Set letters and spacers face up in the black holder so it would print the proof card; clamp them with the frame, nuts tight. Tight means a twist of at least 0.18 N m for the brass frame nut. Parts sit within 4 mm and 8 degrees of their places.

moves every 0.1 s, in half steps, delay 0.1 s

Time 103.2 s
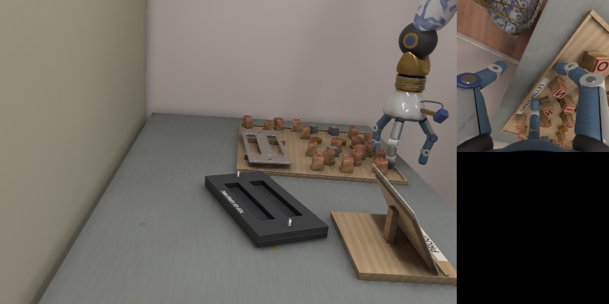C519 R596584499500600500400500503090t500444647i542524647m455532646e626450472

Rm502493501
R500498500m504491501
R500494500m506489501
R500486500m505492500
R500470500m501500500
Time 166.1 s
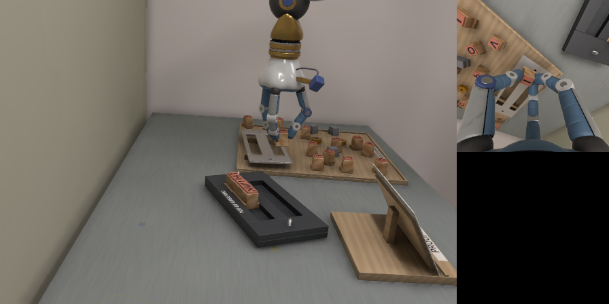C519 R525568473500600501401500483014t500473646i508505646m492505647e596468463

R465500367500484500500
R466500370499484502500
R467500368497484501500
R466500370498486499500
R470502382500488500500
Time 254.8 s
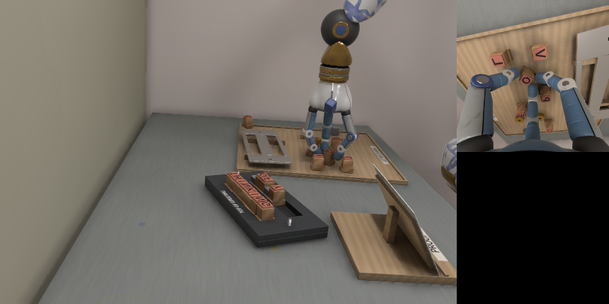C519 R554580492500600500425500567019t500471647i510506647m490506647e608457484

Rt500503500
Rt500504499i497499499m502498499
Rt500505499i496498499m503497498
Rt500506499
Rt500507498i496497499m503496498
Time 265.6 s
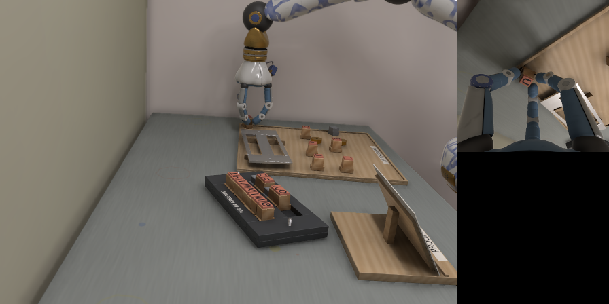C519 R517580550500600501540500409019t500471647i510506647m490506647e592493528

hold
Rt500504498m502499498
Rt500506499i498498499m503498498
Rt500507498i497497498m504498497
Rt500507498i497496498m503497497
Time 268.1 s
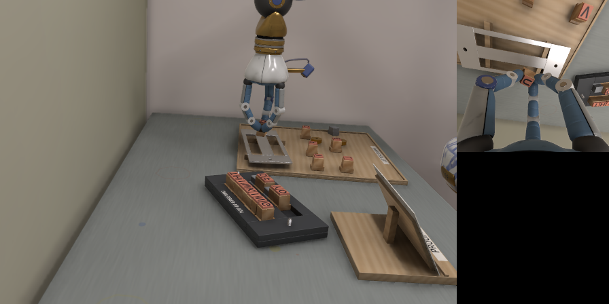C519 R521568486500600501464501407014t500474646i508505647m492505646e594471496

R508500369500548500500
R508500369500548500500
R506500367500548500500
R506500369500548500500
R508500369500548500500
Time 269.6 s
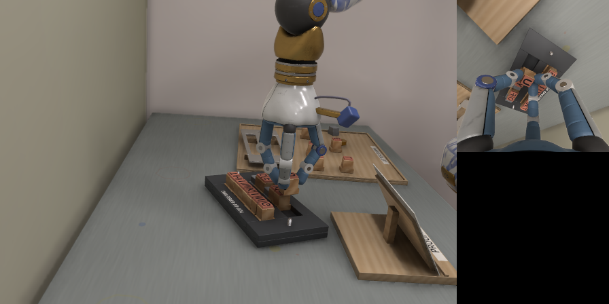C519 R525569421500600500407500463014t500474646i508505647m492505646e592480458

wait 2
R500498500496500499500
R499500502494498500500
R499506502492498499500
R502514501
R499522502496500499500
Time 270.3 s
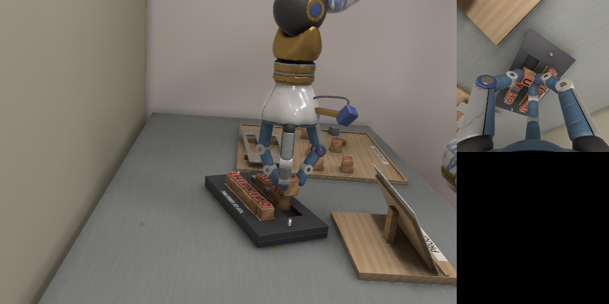C519 R525571421501600496408499462014t500474646i508505647m492505646e591480460

R499528502
R500528500
R502526501
R499520502
R499514504
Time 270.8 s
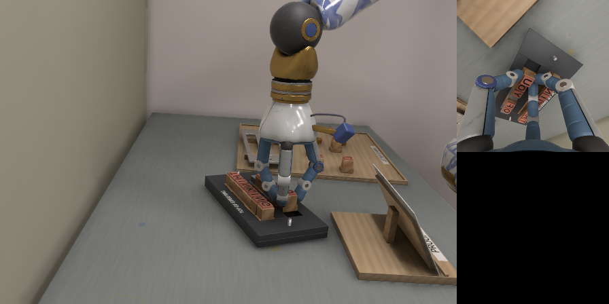C519 R524578421501600495408499462014t500474646i508505647m492505646e589483460

R499508504
R499504504
hold
hold
hold
Rt500488500i506503500m495503500
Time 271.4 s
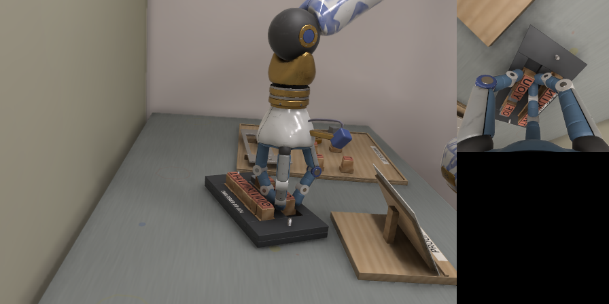C519 R524579422501600495408499462014t500473646i508505646m492505646e589483460

Rt500483499i508505499m492505499
Rt500483498
Rt500494500i503502501m496502501
Rt500505501i499499501m501499502
Rt500508502i497498501
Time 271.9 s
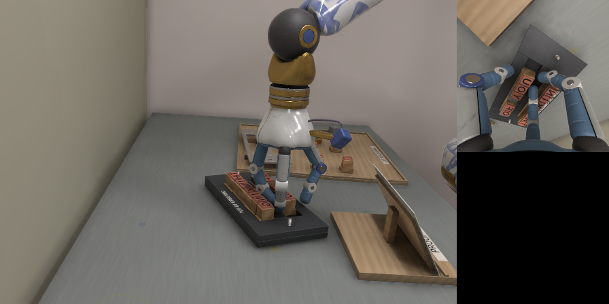C519 R524579422501600495408499462035t500459646i515509647m485509646e589483460

Rt500507501i497498500m503498501
Rm502498500
Ri499499500
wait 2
R502496501
R502490501
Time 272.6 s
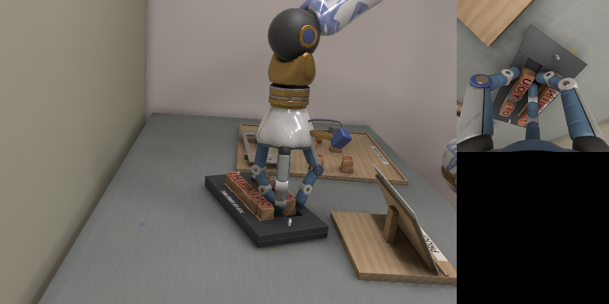C519 R524579422501600495408499462025t500466647i512507647m488507647e589483460

R500478500
R501470503500498500500
R506470517500494500500
R515474538499488502500
R527484571499476502500
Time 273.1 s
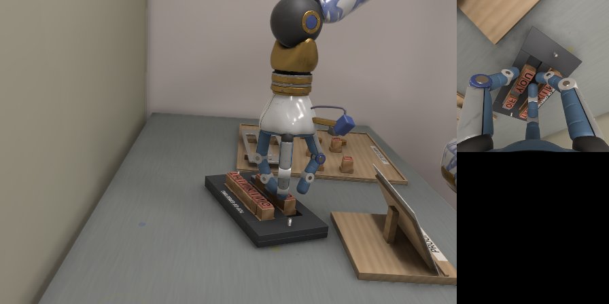C519 R525573424501600495409499459025t500466647i512507647m488507647e592478464

R540492598501464503500
R548496616502458501500
R551498624502456501500
R550500626502454501500
R550500626502454501500
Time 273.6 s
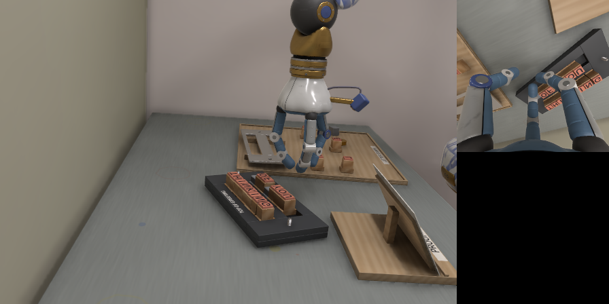C519 R536571452500600496428497431025t500466647i512507647m488507647e601463481

R550498626502456501500
R550498626502456501500
R550500626502454501500
R550500626503454499500
R550500626503454499500
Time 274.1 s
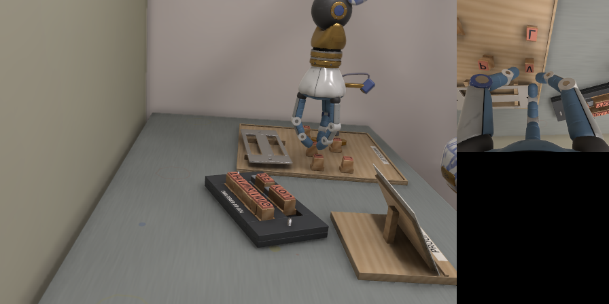C519 R549571486499600497462497407025t500466647i512507647m488507647e612456498

R549500625502456501500
R549498625502456501500
R549498623502454501500
R549500623502454501500
R548500621502456501500
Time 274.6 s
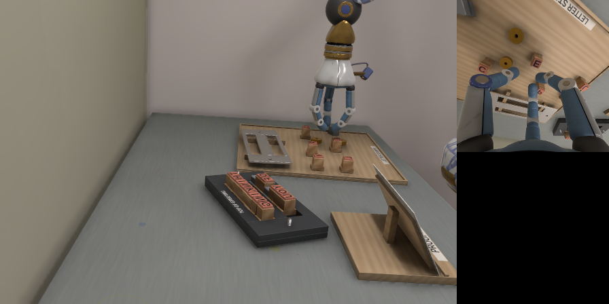C519 R562571519500600498503498400025t500466647i512507647m488507647e623454512

R544502610503460499500
R537502595503466499500
R526506569502474501500
R518506542502484501500
R507504520
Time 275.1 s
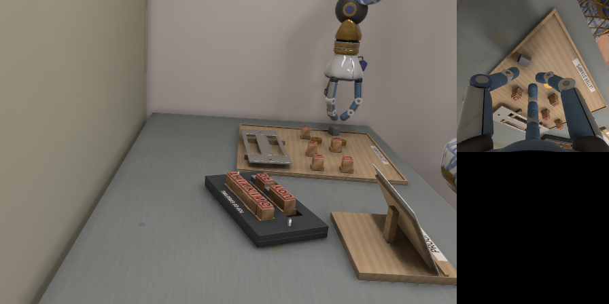C519 R572572544500600499533499405025t500466647i512507647m488507647e628455521

R501502507502498501500
hold
hold
hold
hold
hold
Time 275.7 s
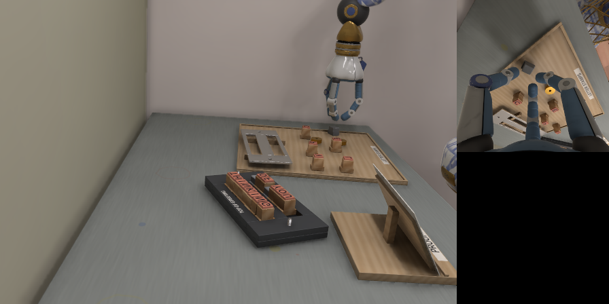C519 R572573545500600500534500406025t500466647i512507647m488507647e628455522

R500504500500498500500
R502508501
R502518501500498500500
R502528501500498500500
R500532500
R500528500
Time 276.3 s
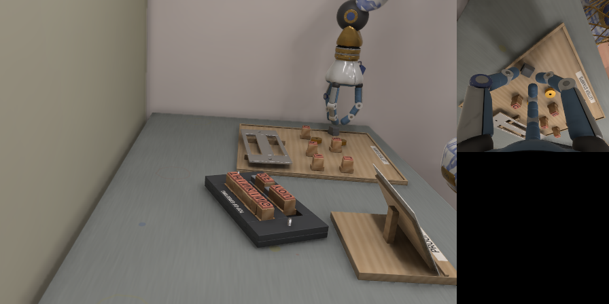C519 R573577546500600500536500407025t500466647i512507647m488507647e626458524

R501520498e495510513
R501510498
hold
R500500500
hold
hold
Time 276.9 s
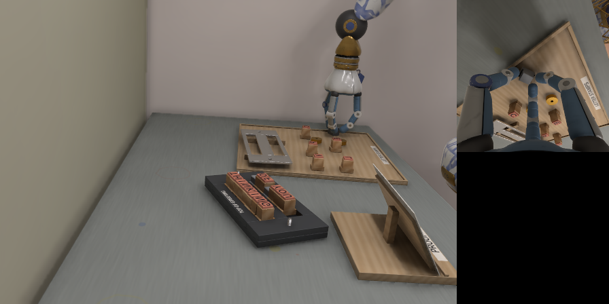C519 R573581546500600500536500407025t500466647i512507647m488507647e625459526

Rt500508500i497498500m503498500
hold
Ri497498500
hold
Rt500504499i497498499m503498499
Rt500505499i496498499m504498499
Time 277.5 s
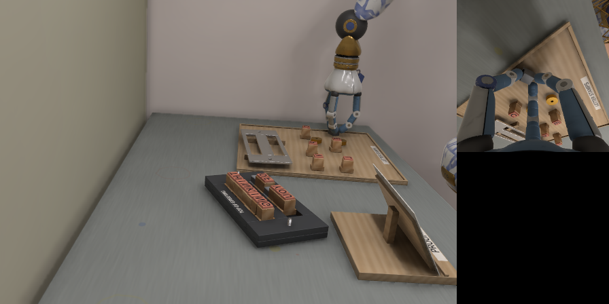C519 R573581546500600500536500407017t500472647i509506647m490506647e625459526

Rt500506497i496497498m505497498
Rt500507497i496496498
Ri496495497m504496497
Rt500507497m503495497
hold
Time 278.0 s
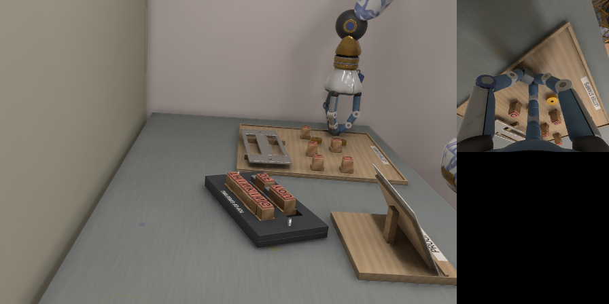C519 R573581545500600500536500407014t500474646i508506647m492506647e625459526

hold
R500494500
R500484500
R500468500
R499454497
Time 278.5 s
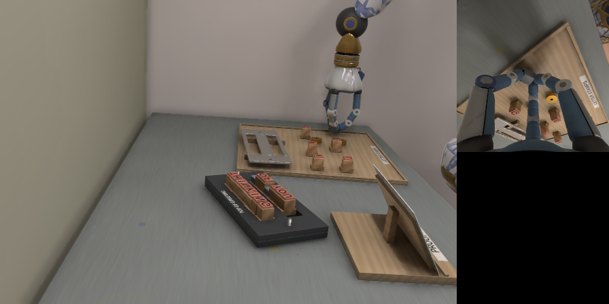C519 R573578545500600500536500407014t500474646i508506647m492505646e627457525

R492452482500506500500
R484460459501514498500
R472478424499526497500
R461492394498536499500
R457498377500542500500
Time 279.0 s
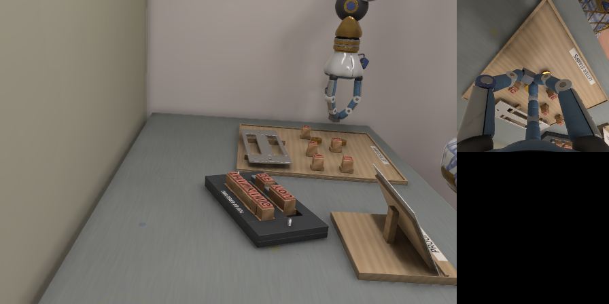C519 R567569531500600500519500402014t500474646i508505647m492505646e626453515

R455500372500546500500
R453500371500546500500
R451500370500546500500
R452500368500546500500
R453500371498546499500
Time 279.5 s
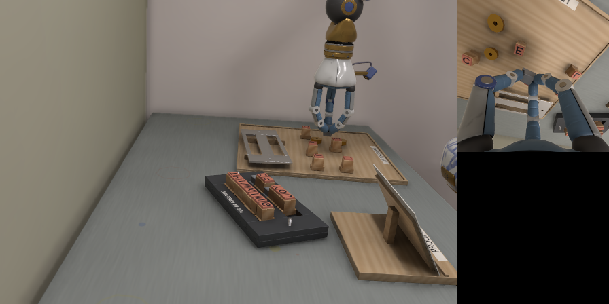C519 R555569496500600501478501402014t500474646i508505647m492505646e616454500

R453500371498546499500
R453500371500546500500
R453500371499546502500
R453500371499546502500
R453500371499546502500
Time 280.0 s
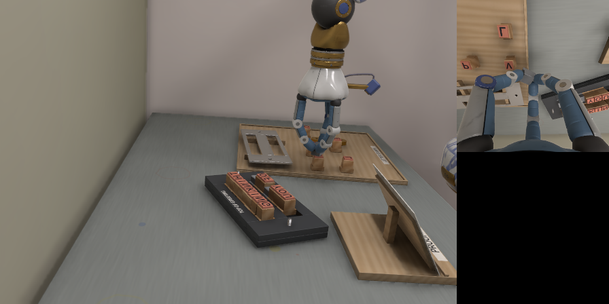C519 R543569461500600500440500420014t500474646i508505647m492505646e605460484

R453500371500546500500
R453500371499546502500
R452500373499544502500
R458500386499540502500
R462502401499536502500
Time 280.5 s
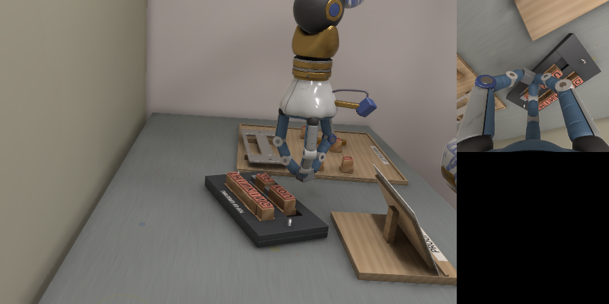C519 R531569428501600501414501450014t500474646i508505647m492505646e595473465

R473504429499526502500
R481504456499516502500
R491502479499508502500
hold
R500500500
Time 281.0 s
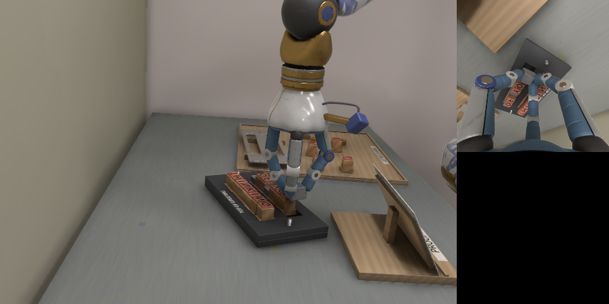C519 R527570416500600500407500463014t500474646i508505647m492505646e592481457

hold
hold
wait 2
R499500504497500501500
R496500505496502500500
R496504505496502500500
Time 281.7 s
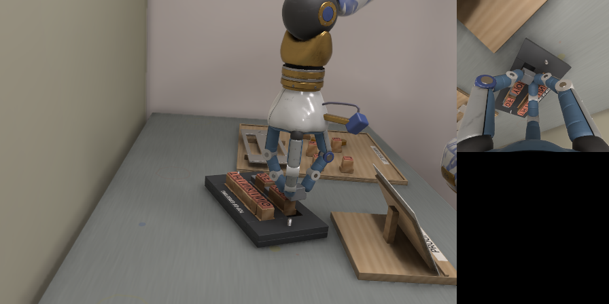C519 R526570417500600499407499463014t500474646i508505647m492505646e592480458

R497510503496502500500
R499518502
R499524502
R499526502
R500524500
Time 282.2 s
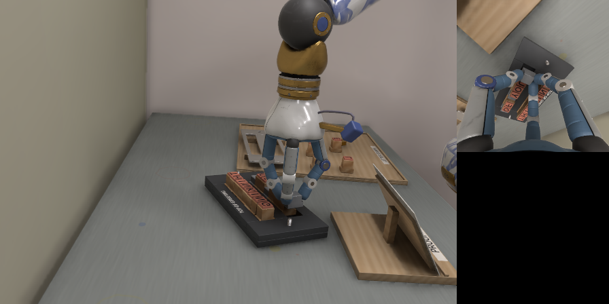C519 R526575417500600497407499464014t500474646i508505647m492505646e590482458

R500518500
R500514500
R500510500
hold
hold
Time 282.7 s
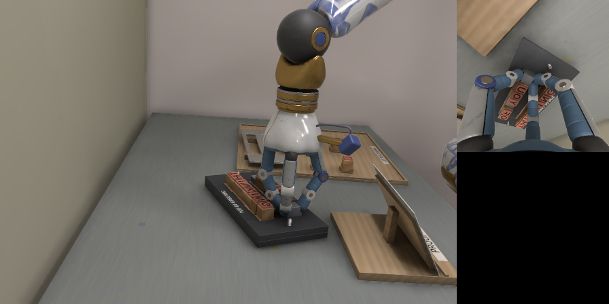C519 R526579417500600497407499464014t500473646i508505647m492505646e590484458

hold
hold
Rt500491500i506503500m494503500
Rt500486499i508505499m492505499
Rt500482499
Rt500494500i504502500m497502500
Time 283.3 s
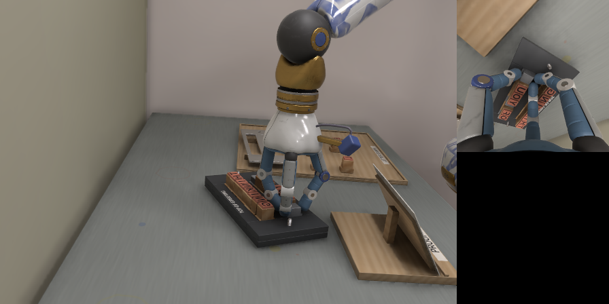C519 R526579417499600497407498464028t500464646i513508646m488508646e590484458

Rt500504501i499499501m501499501
Rt500508501i497498501m503498501
Rt500506501
Ri498498500
Ri499499500m501499500
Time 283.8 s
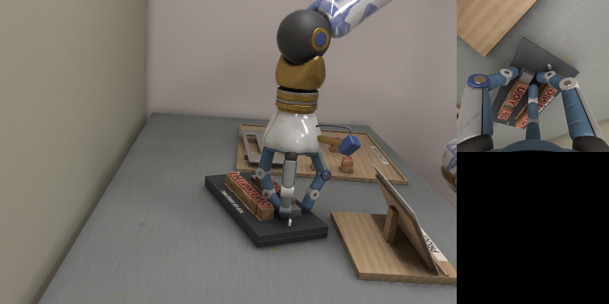C519 R526579417499600497407498464026t500466647i512507647m488508646e590484458

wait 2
R502496501
R502490501
R500476500
R500464500
R499462502500502500500
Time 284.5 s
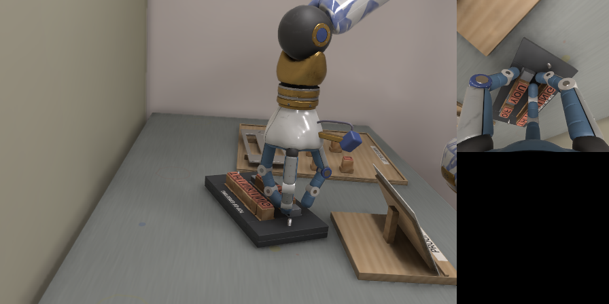C519 R526575417499600497407498464025t500466647i512507647m488507646e591481459

R500466511500506500500
R499478534498524499500
R498490564496544499500
R500496597493568495500
R500498618492584493500
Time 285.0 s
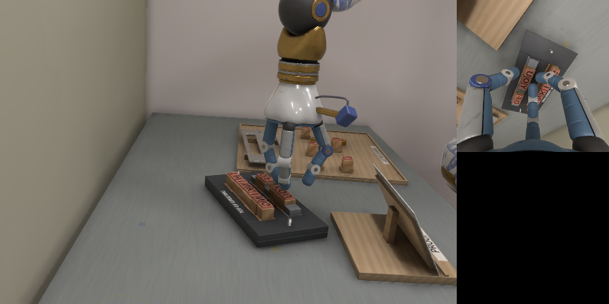C519 R525570427499600495401498486025t500466647i512507647m488507646e594475465

R500498629493590491500
R499500631493592491500
R499500631494592489500
R499500631494592487500
R498500628494590487500
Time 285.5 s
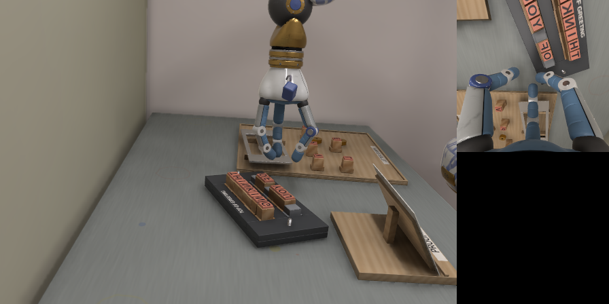C519 R525569461500599487423508564025t500466647i512507647m488507646e596468479

R498500627494588487500
R497502613494578487500
R499506594494566487500
R500510565497546490500
R499510539500528496500
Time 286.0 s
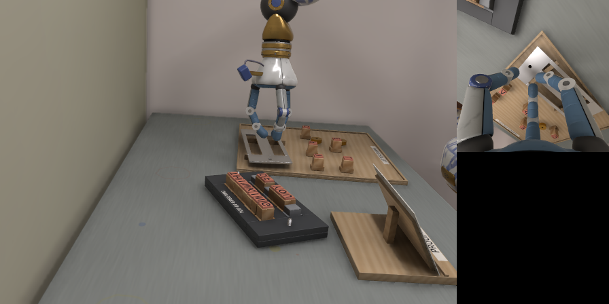C519 R525570490501598481485519597025t500466647i512507647m488507646e594470489

R501506520501514498500
R500504506
hold
hold
R500498500
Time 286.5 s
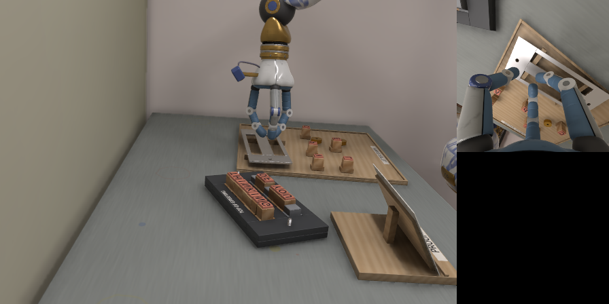C519 R524572493501598481494519598025t500466647i512507647m488507646e593471489

hold
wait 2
Ri508505499m492505499
Ri512507502m488507502
Ri515509504m484509504
Ri518510504m482510504
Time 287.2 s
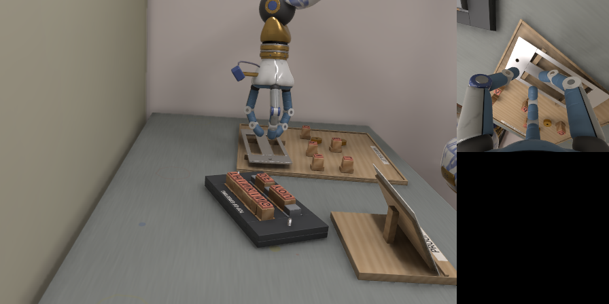C519 R524572493501598481494519598040t500466647i522513648m478513648e593471489

Ri516509502m483509502
Ri514508500m485508500
Ri514508499m486508499
Ri514508498m486508498
Ri514508498m486508498
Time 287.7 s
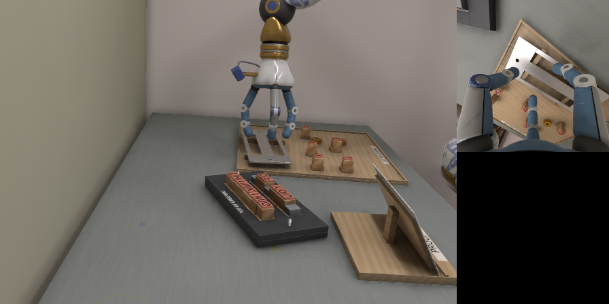C519 R524572493501598481494519598074t500466647i544525650m456525649e593471489

Ri513507497m487507497
hold
Ri505503498
hold
R500502500
R498508499
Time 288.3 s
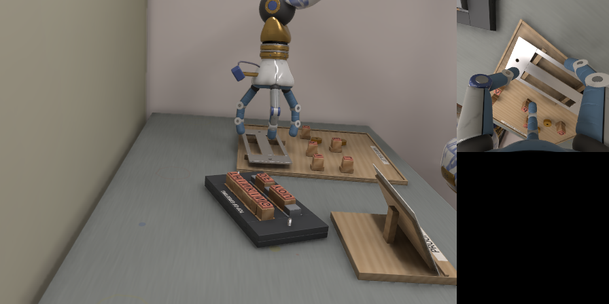C519 R524572493501598481494519598093t500466647i556532647m443532646e593471489

R499516497501500498500
R499524497
R500530500
R502530501
R500524500
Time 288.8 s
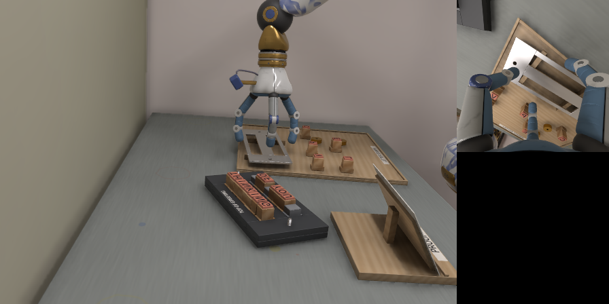C519 R524577493502598482494518598093t500466647i556533646m443532646e591474490

R500518500
R500510500
R500504500
R500502500
hold
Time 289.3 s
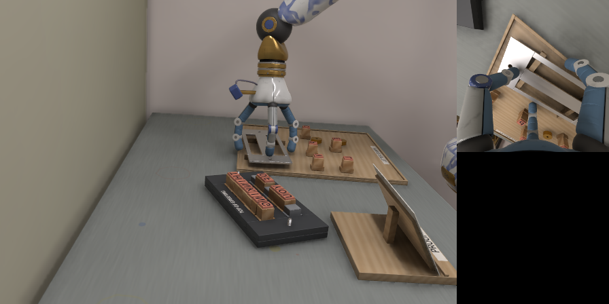C519 R524581493501598482494518598093t500466647i556532646m443532646e590475490

Ri501500501
Ri501501501
Rm510495500
Ri488493500m511494500
Ri486492500
Ri487493500m507496500
Ri491495500m510496500
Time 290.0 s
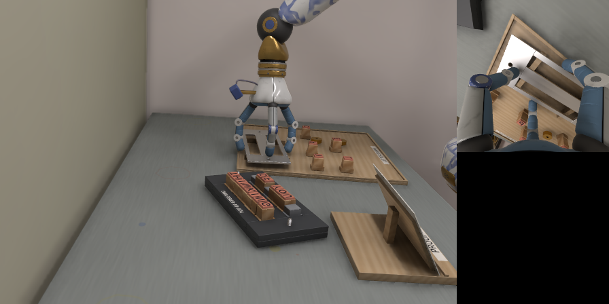C519 R524581493501598482494518598083t500466647i551528647m450527646e590475490

Ri492497500m514496500
Rm518496500
Rm520496499
Rm521498499
Rm521499498
